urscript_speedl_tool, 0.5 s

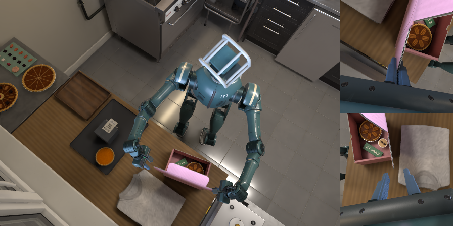R -68 1235 206, 38 89 -26, -32 -13 -94, 33. L 297 1304 75, -35 93 11, 27 -2 96, 2. Base. Camera 1492, 3 92 38, 100 -4 0

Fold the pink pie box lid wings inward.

speedl(in_tool([-0.033, -0.002, 0.085, 0.21, -0.14, 0.10]), a=5) # right
rq_move(178) # right
speedl(in_tool([0.000, 0.000, 0.000, 0.00, 0.00, 0.00]), a=5) # left
rq_move(254) # left
set_base([0.000, 0.000, 0.000])
